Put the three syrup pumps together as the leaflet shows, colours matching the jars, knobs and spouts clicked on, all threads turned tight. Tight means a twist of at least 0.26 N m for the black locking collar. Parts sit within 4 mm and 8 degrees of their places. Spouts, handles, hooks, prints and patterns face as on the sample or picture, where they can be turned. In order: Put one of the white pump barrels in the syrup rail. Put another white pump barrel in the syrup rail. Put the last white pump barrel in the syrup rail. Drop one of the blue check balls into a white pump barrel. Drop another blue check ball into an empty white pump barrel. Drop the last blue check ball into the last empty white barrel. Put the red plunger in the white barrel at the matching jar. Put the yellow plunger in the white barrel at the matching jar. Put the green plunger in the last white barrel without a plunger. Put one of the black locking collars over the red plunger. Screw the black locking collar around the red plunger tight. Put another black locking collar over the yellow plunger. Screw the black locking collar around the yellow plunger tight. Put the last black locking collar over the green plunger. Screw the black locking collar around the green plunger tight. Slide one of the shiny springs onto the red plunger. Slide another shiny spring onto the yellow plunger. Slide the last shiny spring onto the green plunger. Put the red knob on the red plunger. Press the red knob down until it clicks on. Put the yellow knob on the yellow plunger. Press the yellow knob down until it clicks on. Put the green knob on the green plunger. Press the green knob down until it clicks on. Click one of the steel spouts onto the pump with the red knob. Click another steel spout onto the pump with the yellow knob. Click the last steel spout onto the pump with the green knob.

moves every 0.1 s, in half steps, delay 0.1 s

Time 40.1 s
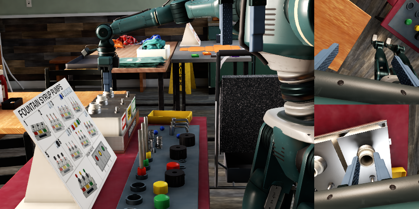C513 R451588700499600500508500600029e523515685 L534524464500600501475499597110e604478438

hold
R500500500500500500512
hold
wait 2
R500496500
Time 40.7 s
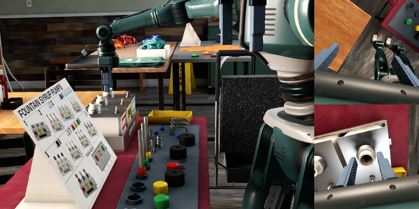C513 R451588700499600500508500600041e523515685 L534524464500600501475499597110e604478438

R500484500
R505470496500500500490
R532462484
R561464469
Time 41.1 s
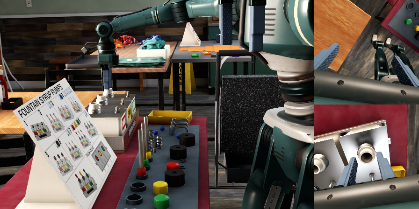C513 R452584699499600500508500600032e528513687 L534524464500600501475500597110e604478438

R576482457
R581504448499500498500
R579524443
R574536440
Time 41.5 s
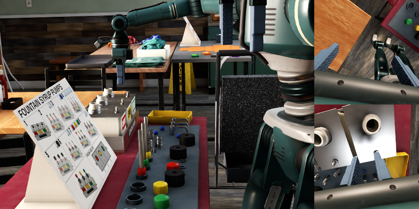C513 R469581690499600501508500600031e545510694 L534524464500600501475499597110e604478438

R567544440
R563552440
R559558441
R556562445
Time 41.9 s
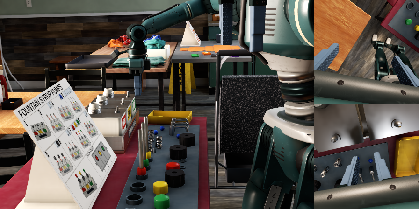C513 R484592677499600500508500600031e552508695 L534524464500600501475500597110e604478438

R550568451
R540570457
R526556473
R513538489
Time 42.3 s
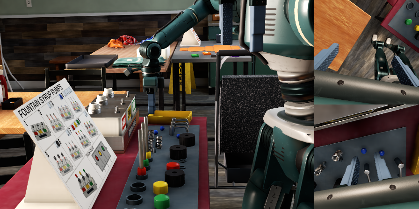C513 R494606667500600500508500600031e549509695 L534524464500600501475500597110e604478438

R503520497
hold
R500500500
hold
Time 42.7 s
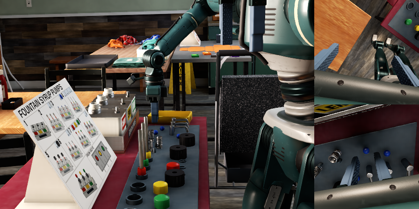C513 R495610666500600500508500600031e548509695 L534524464500600501475499597110e604478438

hold
hold
hold
R499500503
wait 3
R501510497
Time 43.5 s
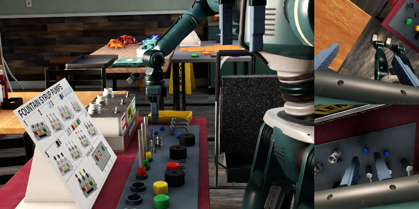C513 R495610667500600500508500600031e548509695 L534524464500600501475499597110e604478438

R501524497499502498500
R501538497
R501544497
R501540497
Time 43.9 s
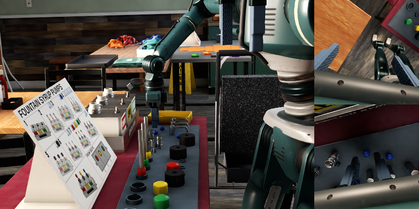C513 R495618666501600500509500600031e543512693 L534524464500600501475499597110e604478438

R499528498498498501469
R500514500
R500504500500502500500
R500500500
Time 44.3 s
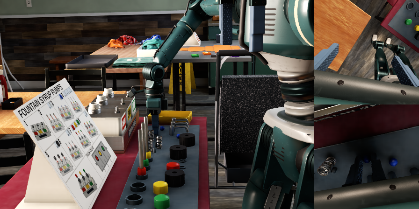C513 R495622666501600499509501600016e541513693 L534524464500600501475499597110e604478438

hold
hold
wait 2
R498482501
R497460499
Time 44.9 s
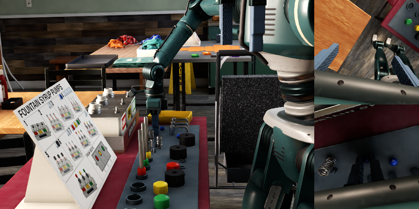C513 R495621666501600499510501600014e542512693 L534524464500600501475499597110e604478438

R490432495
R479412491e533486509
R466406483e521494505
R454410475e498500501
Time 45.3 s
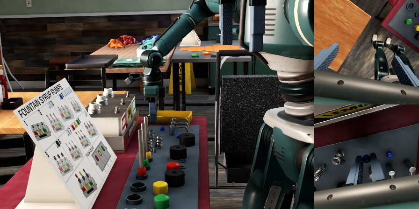C513 R492605664500600499509501600017e548510695 L534524464500600501475500597110e604479438

R441418469e473506495
R431428464
R423440461
R416452459
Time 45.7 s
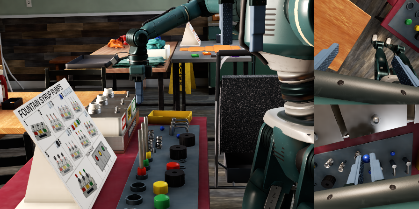C513 R478587657500600499509501600014e539511692 L534524464500600500475500597110e604478438

R410464455
R407474452e410508459
R407488452e411506450
R411498457e421506449
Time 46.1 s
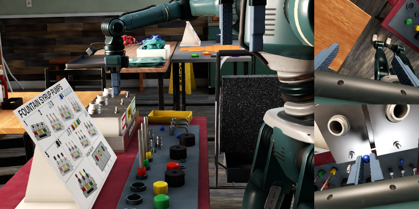C513 R459580647501600499509501600014e520514683 L534524464500600500475500597110e604478438

R434510467e438506455
R458514479
R482510492
R495504498
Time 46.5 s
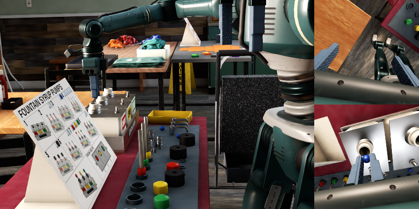C513 R446582640501600499509500600014e511515676 L534524464500600501475499597110e604478438

hold
hold
R502506499
R502514499
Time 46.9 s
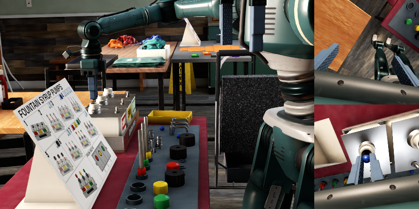C513 R446582640500600499509501600014e511515676 L534524464500600501475499597110e604478438

R500518500502498499500
R500518500503498501512
hold
hold
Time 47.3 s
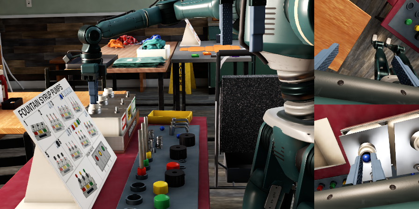C513 R446586640500600500508500600026e511516675 L534524464500600501475499597110e604478438

hold
R503498501
R508484504
R518470508500500500505
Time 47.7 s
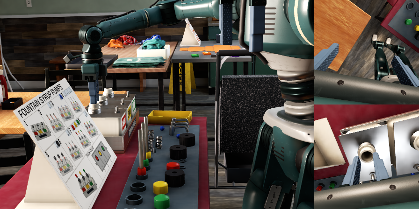C513 R447584640500600500508500600026e512515676 L534524464500600501475499597110e604478438

R548470520
R579478534
R592494546
R594512552
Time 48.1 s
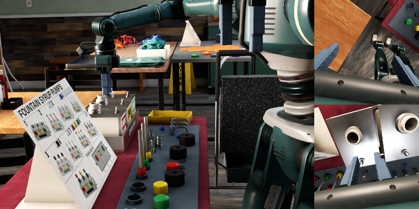C513 R462580647499600501508499600031e525513686 L534524464500600501475499597110e604478438

R589528556
R584536558499500498500
R580542560
R576548561e575488519
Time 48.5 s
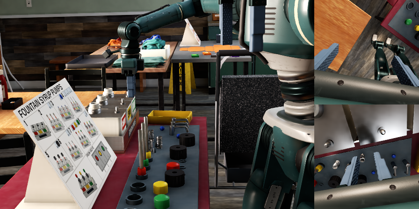C513 R480587660500600500508500600031e544510694 L534524464500600501475499597110e604478438

R574552562e567490513
R569558559e557492509
R563564555
R557568549
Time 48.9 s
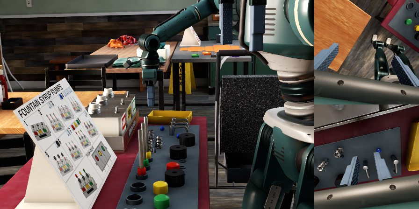C513 R495600673500600500509500600031e557508696 L534524464500600501475499597110e604478438

R538558533
R518542514
R507522506
R503506501
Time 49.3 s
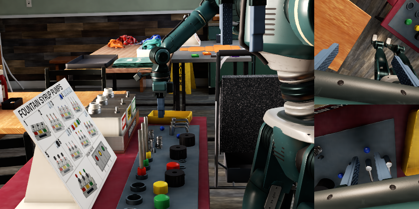C513 R501610678500600500509500600031e557507696 L534524464500600501475499597110e604478438

hold
hold
R500512500
R499526498
R497538499
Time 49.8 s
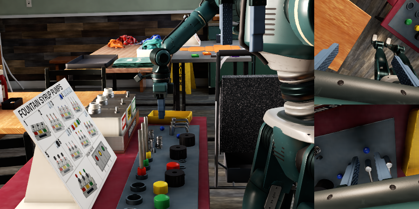C513 R501612678500600500509500600031e555508696 L534524464500600501475499597110e604478438

R497544499498500501500
R500540500
R502530499500500500469
R500514500
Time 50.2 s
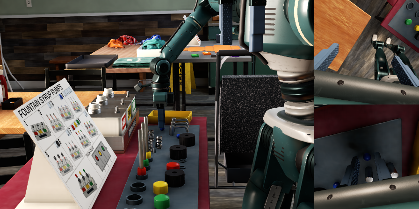C513 R501621678500600499509501600030e549510695 L534524464500600501475499597110e604478438

R500504500
hold
hold
hold
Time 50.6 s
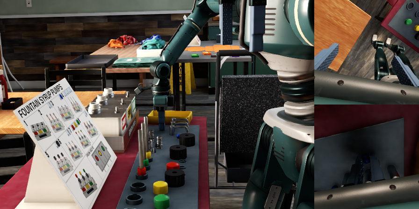C513 R501622678500600499509501600015e548510695 L534524464500600501475499597110e604478438

R498484501
R496464500
R483438496
R468416495500502500500
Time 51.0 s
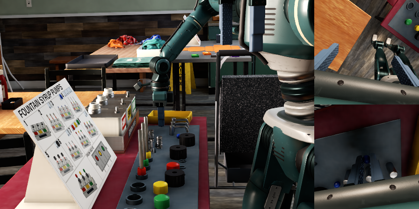C513 R499614678500600499509501600014e552508695 L534524464500600501475499597110e604478438

R459410492
R449412489e507504502
R440416488e491510499
R434422489
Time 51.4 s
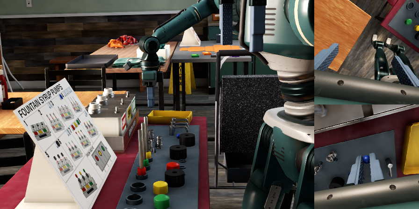C513 R488594675500600499509501600014e554508696 L534524464500600501475500597110e604478438

R427432487
R417442484
R407458486
R401472488
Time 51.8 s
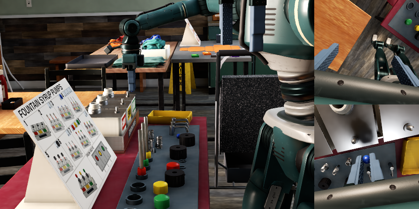C513 R470581672500600499509501600014e541511693 L534524464500600500475500597110e604478438

R400490491
R405504493
R430512496
R456514497
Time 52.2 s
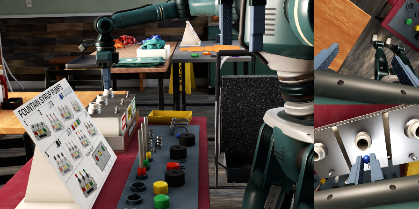C513 R451581670501600499509501600014e524514685 L534524464500600500475500597110e604478438

R479510501
hold
hold
hold
hold
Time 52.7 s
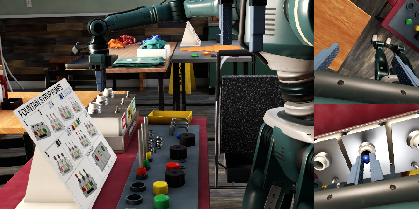C513 R448582670500600499509501600014e521514684 L534524464500600501475499597110e604478438

hold
R502502499
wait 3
R500506500
R500514500
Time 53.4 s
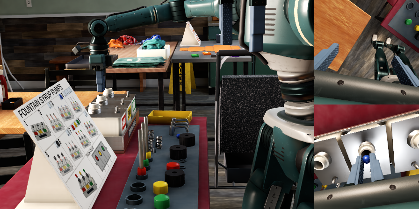C513 R448582670500600499509501600014e522515684 L534524464500600501475499597110e604478438

R499516498
R499514498500498500512
R500508500
hold
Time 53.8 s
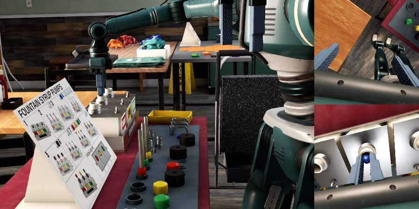C513 R448586670500600499508500600021e521515683 L534524464500600501475499597110e604478438

hold
R500498500
R506484498
R517468494
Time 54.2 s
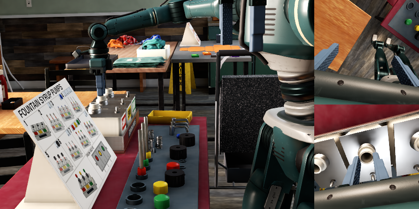C513 R449585670500600499508500600026e522515684 L534524464500600501475499597110e604478438

R552470485
R585482477
R601502473
R603518472
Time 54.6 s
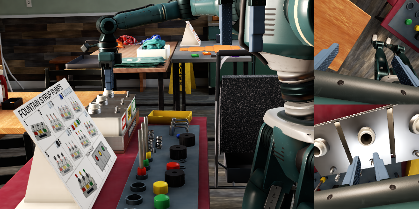C513 R462580666500600500508500600026e535512691 L534524464500600501475499597110e604478438

R603532472
R603538472e566488518
R600542471e561492514
R596546472e553490510
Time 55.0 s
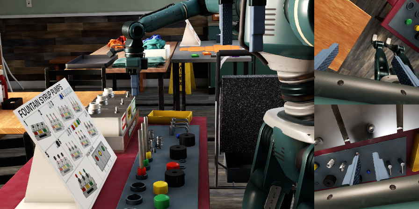C513 R485587660500600500508500600026e550509695 L534524464500600501475499597110e604479438

R595550473e548492508
R593554474e537488503
R587560476e519492499
R578564479
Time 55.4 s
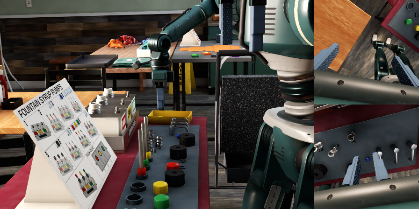C513 R506599655500600500509500600026e558507696 L534524464500600501475499597110e604479438

R550556485
R525542493
R510524498
hold
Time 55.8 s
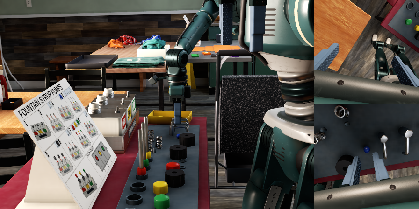C513 R515610652500600499509501600026e555507696 L534524464500600501475500597110e604479438

hold
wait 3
R498500501
hold
hold
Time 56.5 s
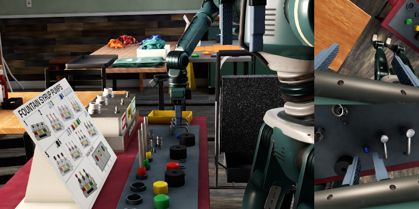C513 R515610652500600499509501600026e555507696 L534524464500600501475499597110e604479438

hold
R499512498
R499524498
R500538500
R500544500
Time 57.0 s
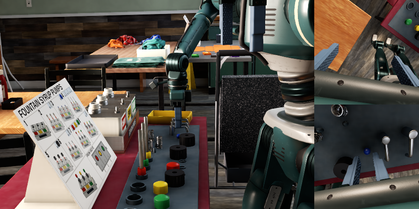C513 R515614652500600499509501600026e551509695 L534524464500600501475499597110e604479438

R500540500
R498528501501500502474
R500514500
R500504500
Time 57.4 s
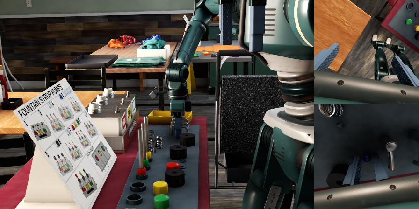C513 R515621652500600500509500600017e546512694 L534524464500600501475499597110e604478438

hold
hold
R500484500
R497464503
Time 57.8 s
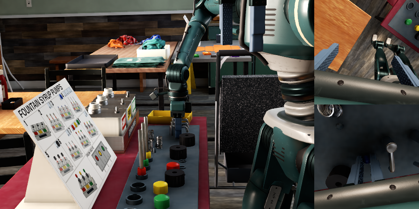C513 R515620652499600500509500600014e547511694 L534524464500600501475499597110e604479438

R482440509
R465422515
R452420525
R439426531e524502502
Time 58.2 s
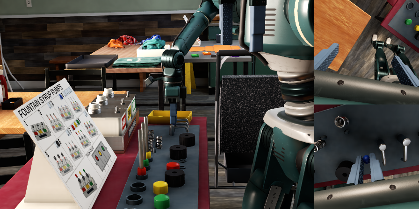C513 R508605656499600500509500600014e556507696 L534524464500600501475499597110e604479438

R429434539
R424442543
R423450546
R421454547502502499500
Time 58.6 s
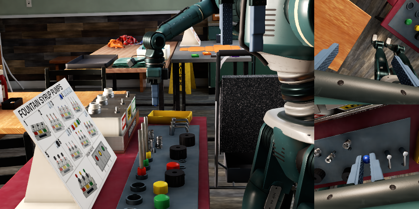C513 R492591665500600499508501600014e555508696 L534524464500600501475499597110e604479438

R421460551
R420464556
R419470558
R421474562
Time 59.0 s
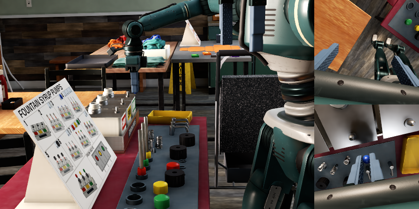C513 R474583676500600500509500600014e545510694 L534524464500600501475499597110e604479438

R422480566
R425484569
R432492575
R440500574e437504475
